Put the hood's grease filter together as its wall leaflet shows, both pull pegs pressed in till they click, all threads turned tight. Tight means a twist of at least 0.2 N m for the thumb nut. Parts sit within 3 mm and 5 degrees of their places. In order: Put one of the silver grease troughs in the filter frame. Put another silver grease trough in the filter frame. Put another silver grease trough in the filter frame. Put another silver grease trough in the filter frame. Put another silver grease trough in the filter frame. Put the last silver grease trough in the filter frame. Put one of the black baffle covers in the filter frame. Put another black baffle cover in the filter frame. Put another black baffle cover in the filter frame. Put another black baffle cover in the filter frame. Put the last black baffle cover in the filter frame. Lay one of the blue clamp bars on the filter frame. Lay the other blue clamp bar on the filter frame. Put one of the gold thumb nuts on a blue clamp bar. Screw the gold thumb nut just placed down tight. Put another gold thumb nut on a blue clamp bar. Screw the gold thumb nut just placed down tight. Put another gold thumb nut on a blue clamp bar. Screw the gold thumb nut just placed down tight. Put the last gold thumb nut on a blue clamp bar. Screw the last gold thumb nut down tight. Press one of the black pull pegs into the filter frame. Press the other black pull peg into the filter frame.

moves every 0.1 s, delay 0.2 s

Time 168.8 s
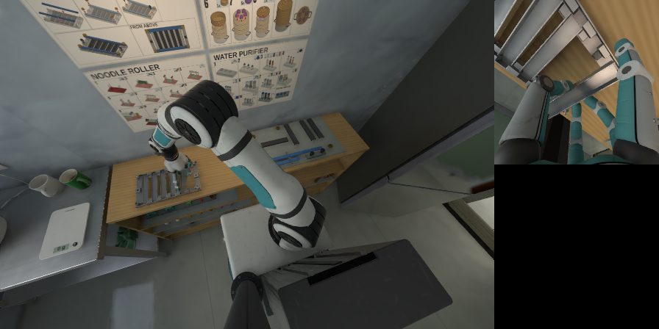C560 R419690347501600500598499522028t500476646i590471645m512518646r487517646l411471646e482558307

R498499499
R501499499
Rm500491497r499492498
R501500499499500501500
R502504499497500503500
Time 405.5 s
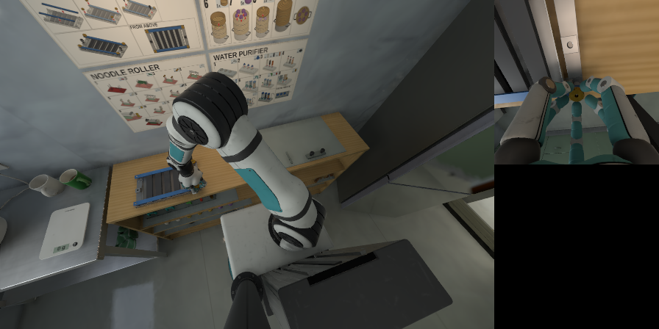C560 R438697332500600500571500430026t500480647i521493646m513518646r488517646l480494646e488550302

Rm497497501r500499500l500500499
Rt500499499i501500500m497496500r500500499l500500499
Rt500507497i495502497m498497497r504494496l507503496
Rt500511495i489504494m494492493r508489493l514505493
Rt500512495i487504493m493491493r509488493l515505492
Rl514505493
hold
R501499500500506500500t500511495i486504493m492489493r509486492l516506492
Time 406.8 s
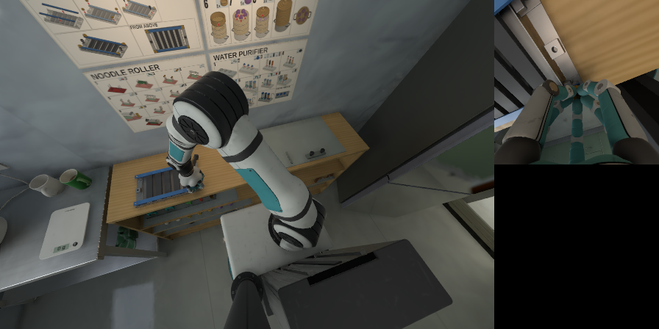C560 R438696332500600500525500403012t500487644i515495644m509512644r493512645l486496645e488550302

R502502500500553500500t500507496i488504493m493491493r507488492l513504492
R502502500500553500500t500508496i487504493m492490493r508487492l514505492
R502503500499554500500i487504492r508487491l515505491
R502503500499554500500
R502504499500553500500
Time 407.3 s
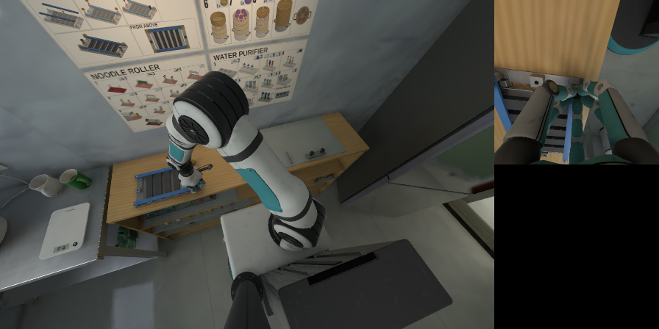C560 R438696333500600500434500425012t500487644i515495645m509512644r493512645l486496645e488550302

R502504499500553499500
R502504499499553500500
R502505499499553500500
R502505499500553500500
R502506499500553500500
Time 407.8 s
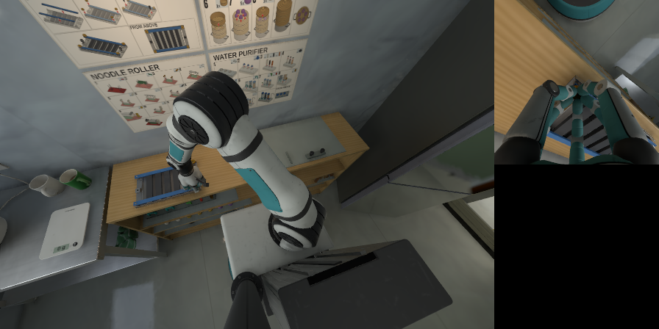C560 R438696333500600500401500513012t500487644i515495645m509512644r493513645l486496645e488550302

R502506499500554500500
R502507499499554500500
R502507499499553500500
R501507499500553500500
R501508498500554500500
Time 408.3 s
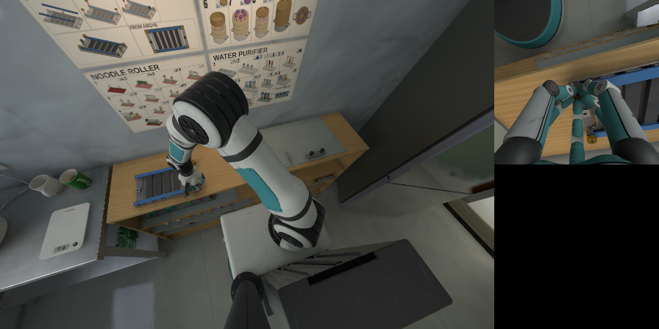C560 R438696333500600500447500585012t500487644i515495645m510511644r494513645l486496645e488550302

R501508499500554500500
R501509499500554500500
R501509499500554500500
R501510500500554500500
R501510500500555499500
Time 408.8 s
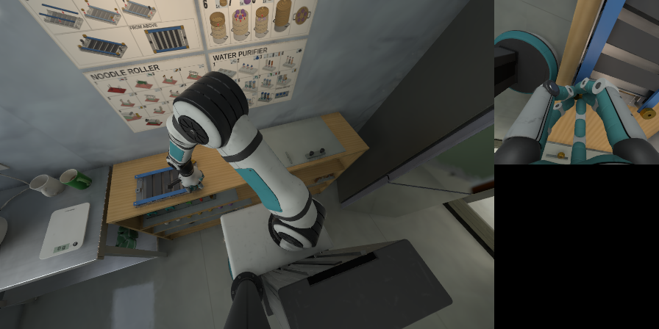C560 R437696333499600500549500587015t500488644i513489644m516508644r500517644l485504644e488550302

R501510500500555499500
R502510501500555499500l516493493
R503510501500554500500
R504510500500541499500
R504509500500521498500
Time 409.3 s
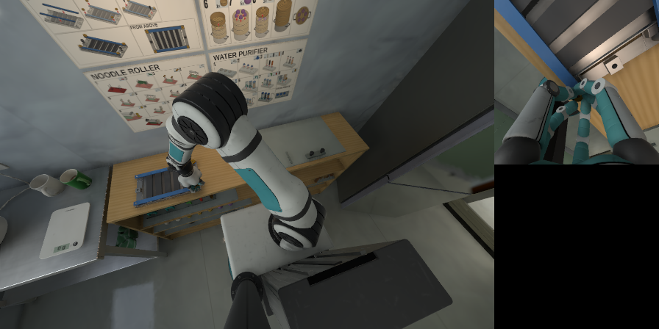C560 R437697333499600500598501518015t500490642i511490643m517502642r508518642l486511642e488550302

R505509500499507498500
hold
hold
R505508500t500504499i490507494m486500496r492484496l512487496
R505503500t500502500i493508496m487501497r490486497l510486497
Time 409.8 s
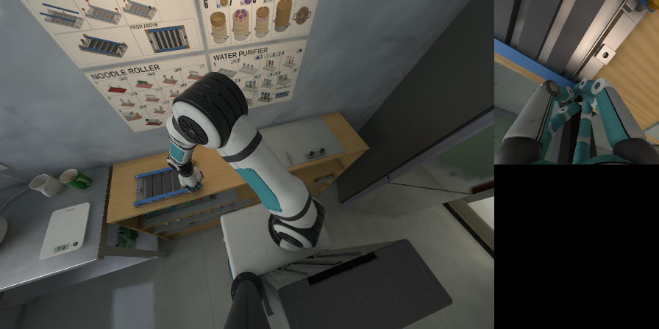C560 R437697333498600500600502492015t500491641i511490643m517500641r511517641l488514641e488550303

R506497501t500494503i501506500m492508501r485493501l501484501
R507487502500499498500t500487505i510503503m497516504r479502505l491482505
R507477505500496499500t500487504i512502503m500518505r481509506l489484505
R511473512500488500500t500490502m503513503r487509504l489491503
R519478520500479499500t500495501m501507502r493505503l494494502
R527488529500470499500i502500500r496501501
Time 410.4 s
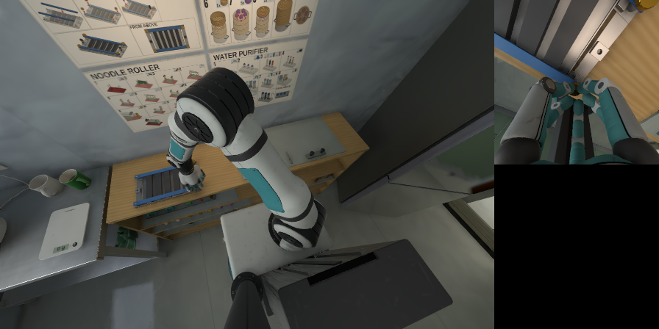C560 R440690334499600500600501497027t500477646i521493646m515516646r490518645l480496646e494546301

R532496534500464500500l499498500
R534499536500461500500
R534499537501460500500t500501500
R534500537501460500500
R534500537501460500500
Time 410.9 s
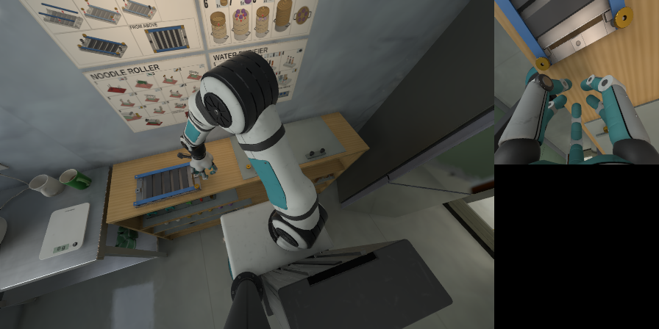C560 R453686349500600499587500549035t500474647i524492646m515521647r485520647l476492646e501544306

R534500536500461500500
R534501536500461499500
R534501537501460499500
R534500537501459500500
R535500538501459500500
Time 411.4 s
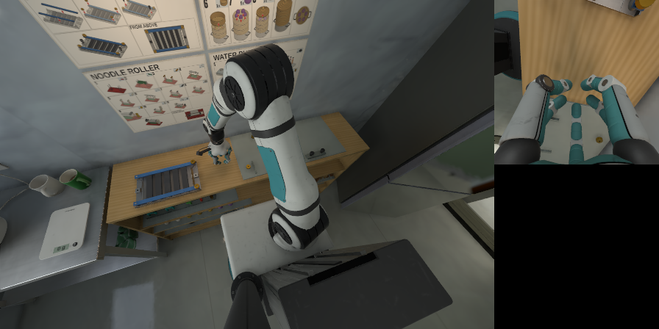C560 R471686369500600499532501595034t500475647i524492646m515521647r485520647l476492646e508545315

R536501538500459500500
R536500538500458500500
R535500538501458500500
R535500538501458500500
R536500539501458499500
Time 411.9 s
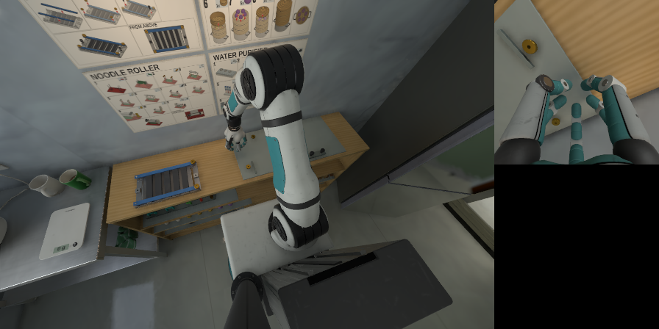C560 R490687389499600499458501591034t500475647i524492646m515521647r485520647l476492646e516550325

R537500539501458499500
R533500535501461500500
R528500530500467500500
R520500521500476500500
R513500514501485500500
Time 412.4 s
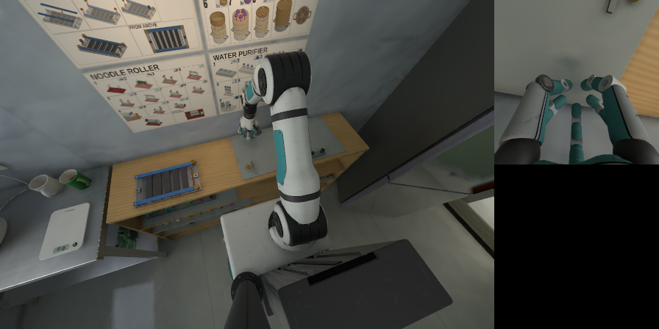C560 R508688409500600500407500536034t500475647i524492646m515521647r485520647l476492646e524557335

R507499506501493500500
hold
hold
hold
hold
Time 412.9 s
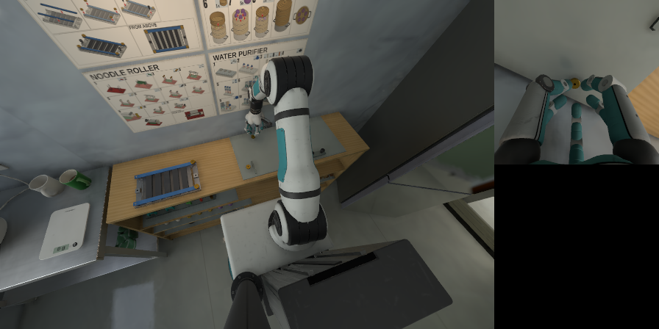C560 R515688416500600499401500511034t500475647i524492646m515521647r485520647l476492646e527560338

R500506501500499500500
R499513503500498500500
R499522505500497500500
R499526505501496500500
R499525503
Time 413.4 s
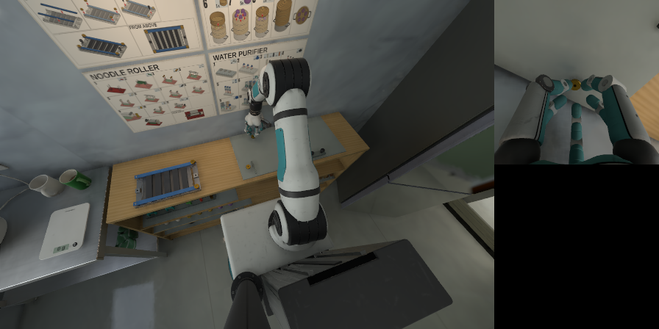C560 R514692417500600499400500510034t500475647i524492646m515521647r485520647l476492646e527562340

R500519501
R500512500
R501506500
R501503499
hold
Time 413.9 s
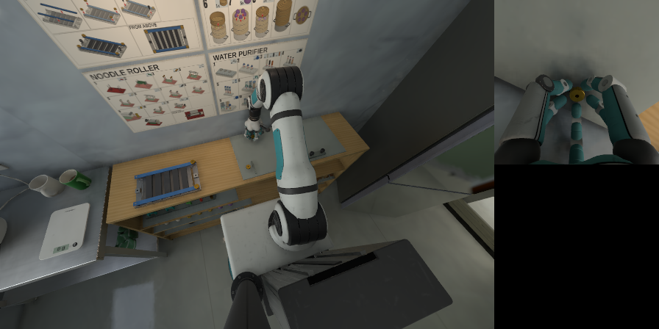C560 R514703419500600500400500507034t500475647i524492646m515521647r485520647l476492646e526570345

hold
Rt500502500i499500500m499498500r501499500l501501500
Rt500506500i496501500m497495500r503496500l504502500
hold
Rt500506499i496502500m496495499r503496500l504501500
Rt500506500i496502500m496494499r503496500l504501500
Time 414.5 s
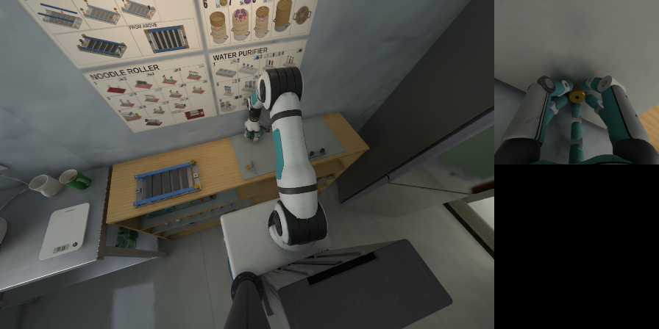C560 R514703419500600500400500507028t500480647i521493646m513518647r487518647l478493646e526570345

Rt500504500i496502500m496495499r503496500l504501500
Rt500500499i495501500m499499499r501500499l504501500
Ri500500499l505501500
Rt500506498i495501498m496494497r504494497l504501498
Rt500512496i489504494m491488494r508488494l510503494
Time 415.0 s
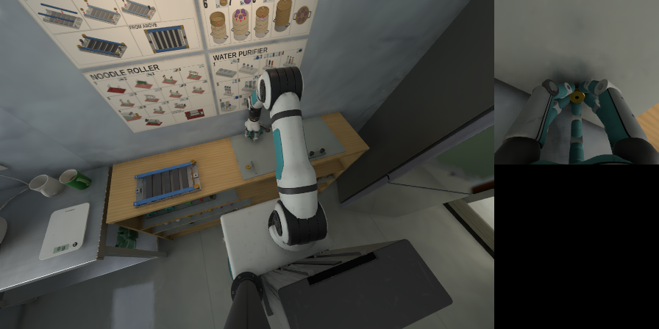C560 R514703419500600500400500507024t500481647i518494647m512517647r488516647l482494647e526570345

Rt500515493i482506490m487483489r512483490l516505490
Rt500515492i481506489m487482488r512483489l517506490
Ri482506489l516506490
R501497499
R501493498
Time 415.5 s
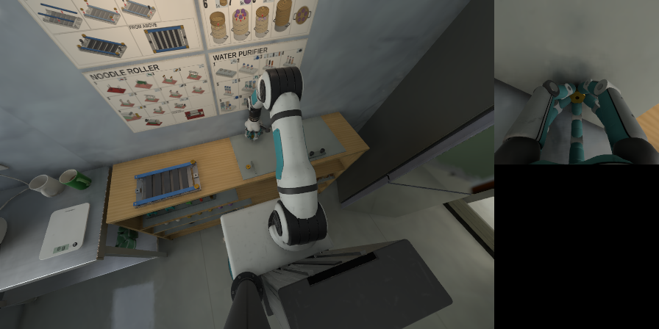C560 R514703419500600500400500507020t500484647i517494646m511516647r489515647l484494646e526570345

R501484498
R500476498500499500500
R497470493500497500500
R492469487500495500500
R480473482500489500500i483507489m489482488l515507490
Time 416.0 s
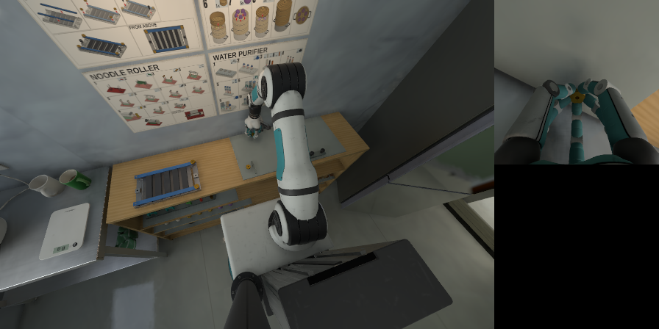C560 R513694417500600500400500505020t500484647i517494646m511516647r489515647l484494646e526564341

R469481477500483500500
R458490471499478500500
R451495466499474500500
R447498463500472500500
R446498462500472500500
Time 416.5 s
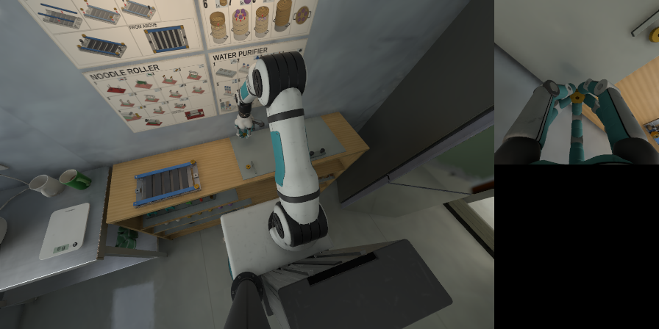C560 R495685404500600500404500472020t500484647i517494646m511516647r490515647l484495646e518555331

R447499461500472500500i484508490r510482489l515506491
R448499460500471501500
R448498459499471501500
R448498460499472501500
R448499460500472500500
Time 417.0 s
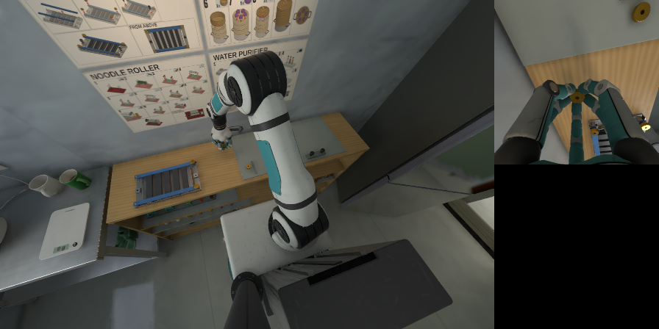C560 R468685386500600501428501430020t500484647i517495646m511516647r489515647l484495646e508552324

R448499460500472500500
R448498460499471501500
R448498460499471501500
R448498460500472501500
R448499459500472501500
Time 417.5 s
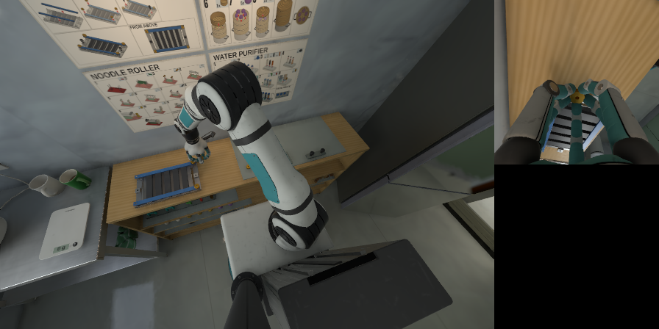C560 R437685363501600500479500402020t500484647i517495646m511516647r489515647l484494646e492553312

R448499459499472501500
R448498460499472501500l515508490
R448498460500472501500
R448498460500471501500
R448498460500471500500
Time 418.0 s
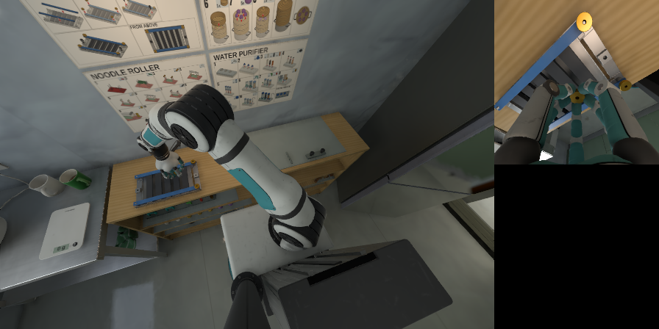C560 R408685342500600500532500405020t500484647i517495646m511516647r489515647l483495646e479559303

R448498460500472500500
R448498460499472501500
R449498461499472501500
R455499465500475501500
R462499470500480501500
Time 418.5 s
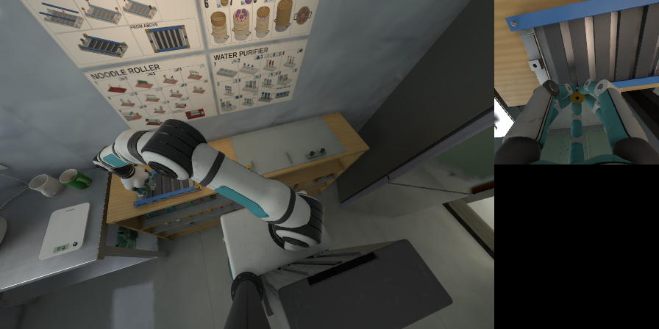C560 R379684321501600500576499435020t500484647i517495646m511516647r489515647l483495646e465573294

R473498478500486501500
R484498486500491501500
R494498494500495501500
R499498498
hold
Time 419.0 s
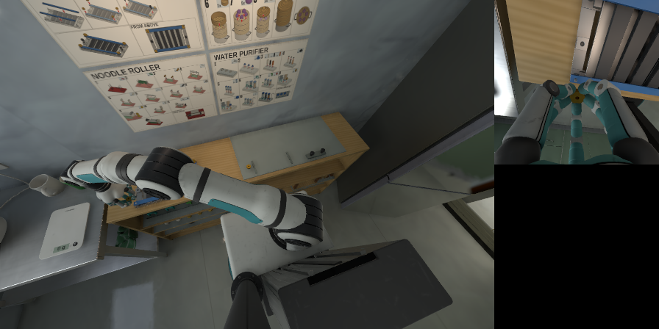C560 R366684311500600500589500455020t500484647i517495646m511516647r489515647l483495646e458584290

Ri484508490m489481488r512483489l515506491
R502500500
R501505500
R501512500
R501520500
R501524500500499500500
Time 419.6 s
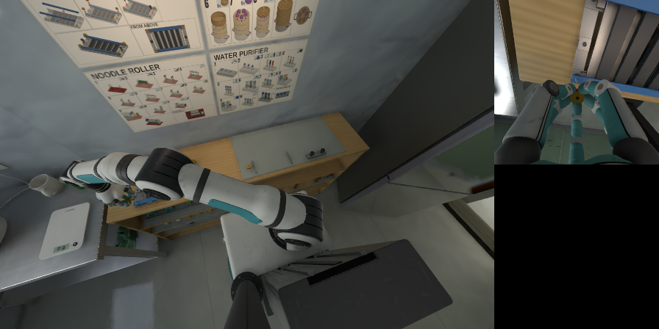C560 R365686311500600500589500455020t500484647i517495646m511516647r489515647l483495646e458585290

R501520500
R501513499
R502507499500500501500
R502504499
hold
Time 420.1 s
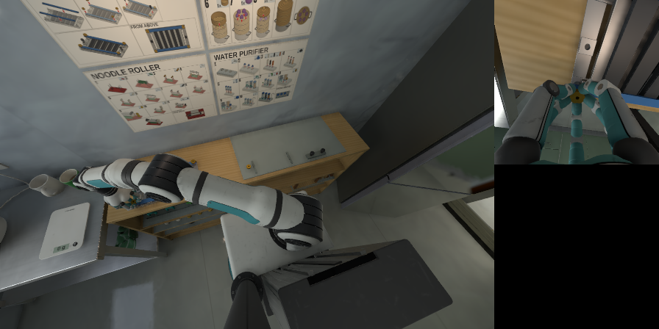C560 R365696312500600500590500456020t500484647i517495646m511516647r489515647l483495646e456591290

R501500500
hold
hold
R501500500500522500500
R501500500500543500500i484509490r511482488l515507491
R501500500500552500500
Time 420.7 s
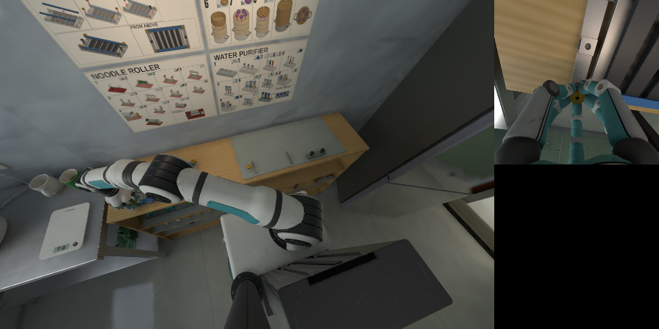C560 R365697311500600500590500456020t500484647i517495646m511516647r489516647l483495646e456591291

R501500499500553500500
R501500499500553501500
R501500499500553501500
R501500499500553500500
R501500498500553500500
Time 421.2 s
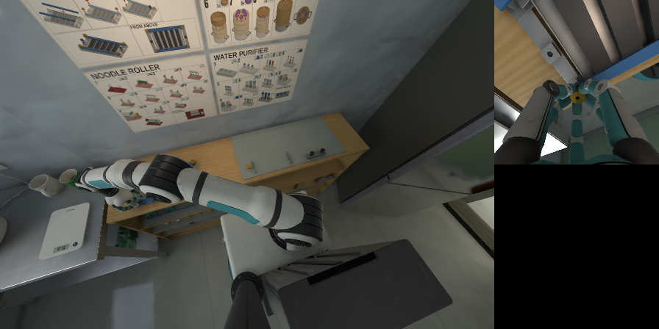C560 R365697312500600500523500403020t500484647i517495646m512516647r490515647l484495646e456591291

R501500498500553500500
R501500498500553500500
R500500498500554500500
R500500498500554500500
R500500498500553500500
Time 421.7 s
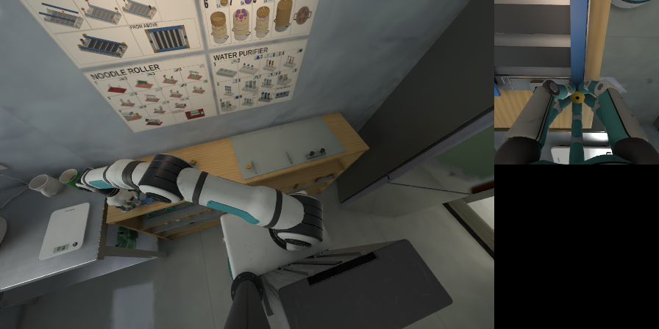C560 R365697311500600500426500433020t500484647i517495646m512515647r490515647l483495646e456591290

R500500499500553501500t501514493i484511489m487482488r510482489l515506491
R500500499500553501500
R500500499500553500500
R500500499500553500500
R500500499500553500500
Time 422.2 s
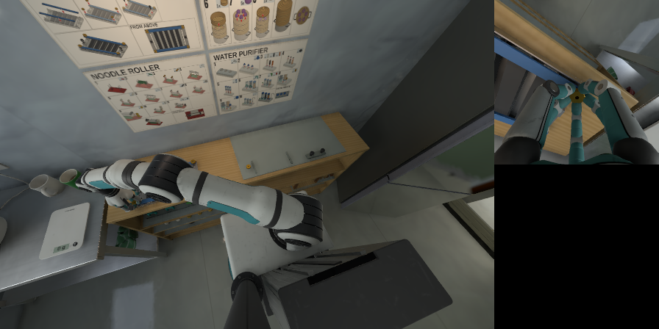C560 R365697311500600500401500515020t500483647i517495646m511515647r489514647l483494646e456591291

R500500500500553501500
R500500500500553501500t501514492i484509490m490482488
R500500500500553500500
R500500500500553500500
R500500500500553500500
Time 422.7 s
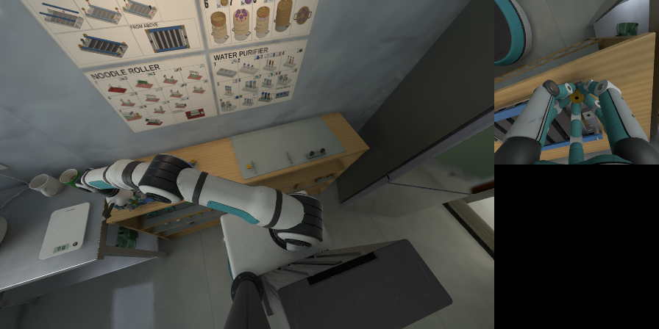C560 R365697311500600500465500594020t500483647i517495646m510515647r488514647l483494646e455591291

R501500500500553500500
R501500500500553500500i484508490r513483488l515508490
R501500500500553501500
R501500500500553501500
R501500500500553500500t500508496i491505495m494489494r507490494l509504495
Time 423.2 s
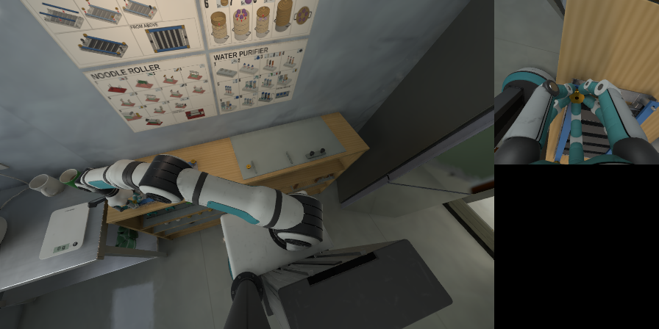C560 R365697311501600499558500581020t500484647i517495646m510516647r489515647l483495646e456591291

R501500500500553499500t500501500i499501500m499499500r500499500l501500500
R501500500500548500500t500499500i501500500m499500500r499500500l500499500
R502500500501530500500t500499500m500500499l499499500
Rt500499499i501500499m500500499r499500499
R501500499500502500500t500499499m500501499l499500499
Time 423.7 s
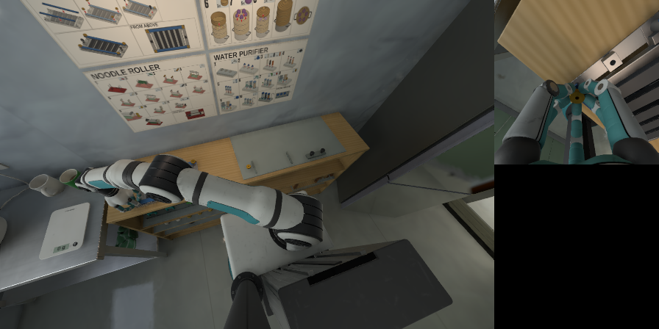C560 R365697311500600499599500510023t500483648i518495647m511517648r488517648l482494646e456591291

Rt500496500i504499500m502504500r497503500l496499500
R502499500500498500500t500491499i508498500m505506499r495506499l492497500
R502499499500482500500t500493500m504505500l494498501
R502498499500462501500i504499501m502502500r499502500
R501498499500451501500i500499500l500500501
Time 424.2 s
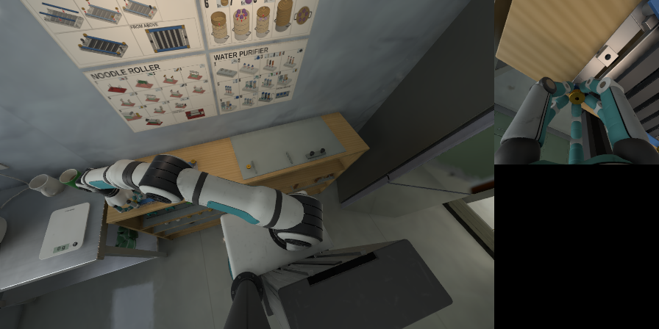C560 R365698311500600500600500501031t500477647i522493646m513520647r486519647l478493646e456591291

R501498500500448500500i499500500m500499500l501500500
R502499500500448500500t500501500i499500500l501500500
R502499499500448500500
R501498499500448500500
R501498499500447500500
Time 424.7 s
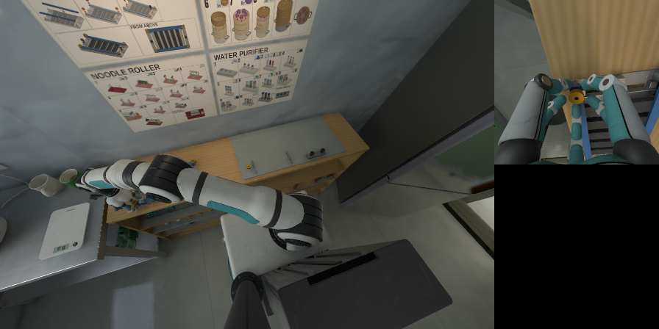C560 R365698311500600500558500582037t500474647i525492646m516522647r484521647l475492647e456591291

R501499500500447500500
R502499500500448500500
R502499499500448500500
R501498499500448500500
R501498499500448500500
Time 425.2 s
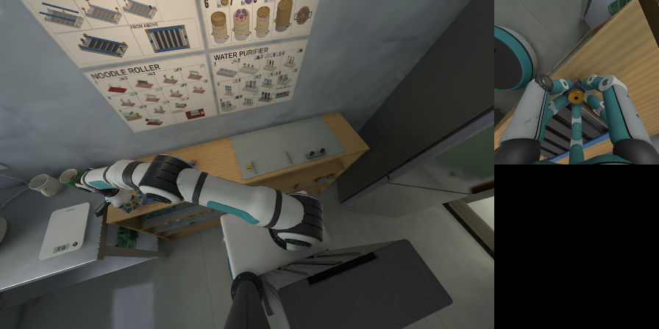C560 R366698311501600500465500594036t500474647i525492647m516521647r484521647l475492647e456591290

R501499499500448500500
R502499499500447500500
R502498500500447500500
R501498500500448500500
R501499499500448500500
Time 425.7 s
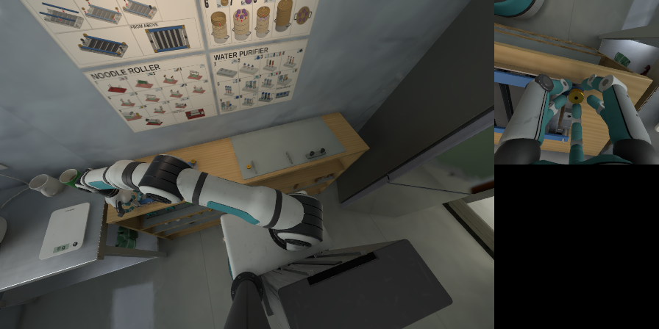C560 R365698311501600500406500533036t500474647i525492647m516521647r484521647l475492647e456591290

R501499499500448500500
R501498499500448500500
R502498500500448500500
R502498499500447500500
R501499499500447500500
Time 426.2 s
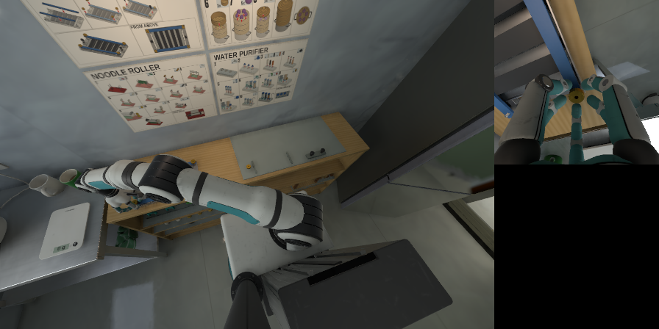C560 R365697311500600500426501433036t500474647i525492647m516521647r484521647l475492647e456591290

R501499499500448500500
R502499500500448500500
R502498500500448501500
R501498499500448501500
R501498499500448500500t500503500i498501500m498498500r502497500l503501500
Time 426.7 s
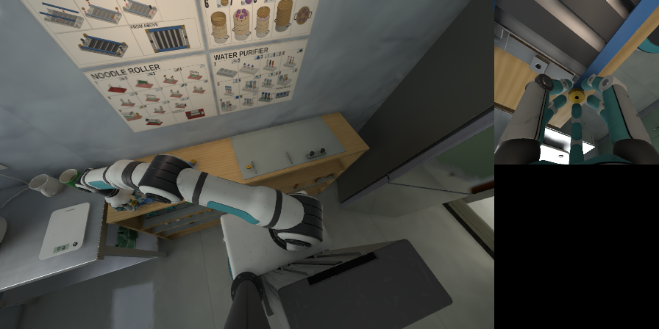C560 R365697311500600500504500400036t500474647i525492647m516521647r484521647l475492647e456591290

R502499499500447500500t500505500i495501500m497496500r504495500l505502500
R502499500500450500500t500505500m497496500l505502500
R501498500500467500500t500505500i495501500m497496500r504495500l506502500
Rt500505500i495502500m497495500r504495500l506502500
Rt500505500i495502500m497495500r504495500l506502500
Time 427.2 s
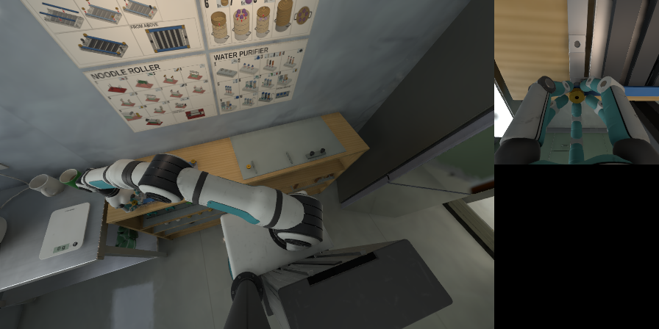C560 R365697311500600500588500452027t500479647i521493647m513518647r488517647l480493647e456591291

Rt500500499i497501500m500499500r501499499l501500499
R502500499500502500500t500505497i493502496m495494496r505492495l508503495
R502500499500519500500t500510494i487505492m491488491r509486490l515505491
R501499499500540500500t500514492i482507488m488484488r512483487l520507488
R501499500500550500500t500512494i485506491m490488491r510486490l516505491
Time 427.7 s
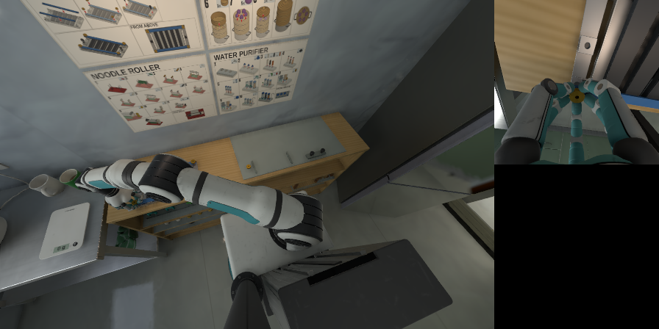C560 R365697311500600500588500452021t500482647i518493647m511515647r489515647l483494647e456591291

R502498500500552500500t500512494i484507490m490486491r510484490l517506490
R502498499501553500500t500513494i483507490m489486490r511483489l518506489
R502499499501553500500t500513493
R502498499500552500500
R501498499500552500500
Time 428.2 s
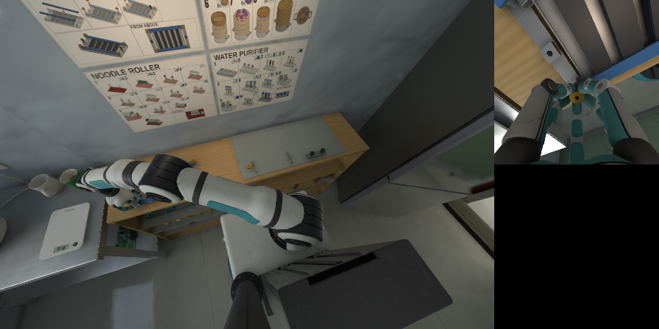C560 R365697311500600500524500403020t500483646i517493646m511515646r490515647l484494647e456591290

R501499499500553500500
R501498499500553500500
R501498499500552500500i484508490r510483489l518507489
R501499499500552500500
R501499499500552500500
